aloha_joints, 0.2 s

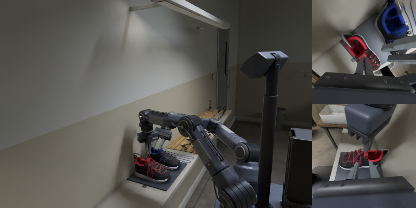R joints 39 68 88 77 -47 70 -60, 570 -82 166, 9 77 -63, 99 0 15, 30. L joints -39 60 -32 43 8 89 -22, 587 -10 162, 0 0 -100, -65 -76 0, 4. Torso joints 470. Base. Camera -27 975 719, 47 -85 -23, -88 -48 -4
[-0.672, 1.041, -0.562, 0.752, 0.145, 1.549, -0.381, 0.04, 0.677, 1.178, 1.539, 1.349, -0.817, 1.224, -1.039, 0.27, 0.470, 0.000, 0.000, 0.000]

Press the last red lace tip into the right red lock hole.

[-0.670, 1.045, -0.560, 0.756, 0.146, 1.539, -0.383, 0.00, 0.678, 1.180, 1.538, 1.349, -0.818, 1.223, -1.040, 0.27, 0.470, 0.000, 0.000, 0.000]
